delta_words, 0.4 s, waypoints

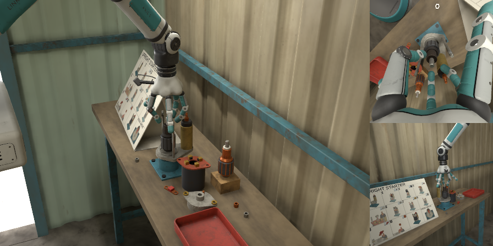R -56 559 1138, 0 100 -1, 91 0 42, 45, tips 0 -31 146, 110 -35 132, 18 25 147, -18 24 147, -114 -36 129. Camera 757, 0 45 89, 100 0 0

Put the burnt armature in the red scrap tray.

R left 1 down 29 away 1 cw 1 close 23t500516494i500499500m491488494r509488494l504501504
